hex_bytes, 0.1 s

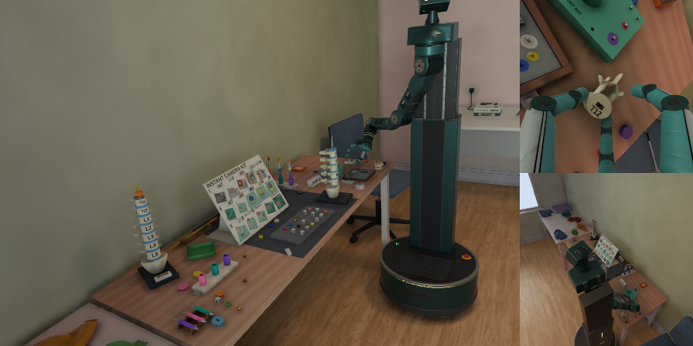R 494 799 2299, -52 84 16, 2 -18 98, 57, tips 0 -39 153, 43 25 152, -19 11 154. Base. Camera 841, -4 33 94, 99 12 0

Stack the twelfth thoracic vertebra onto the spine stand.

8F280F7868037C37E2B60800800800800800800800800800800800800
